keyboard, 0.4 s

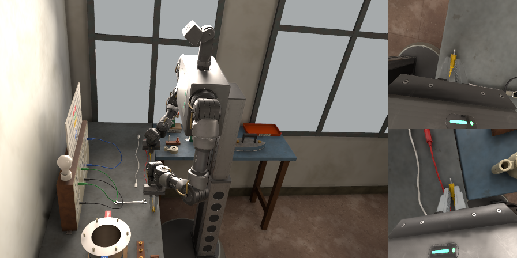R -128 1295 1772, -7 89 45, 99 0 15, 12. L -58 1299 1290, 6 92 -39, -99 0 -15, 12. Base. Camera 1317, 6 52 85, 99 -12 0

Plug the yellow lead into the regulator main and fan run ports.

R> a9 r41 s10 k1 q12 j2 x12 L> a12 r39 e12 j1 x12
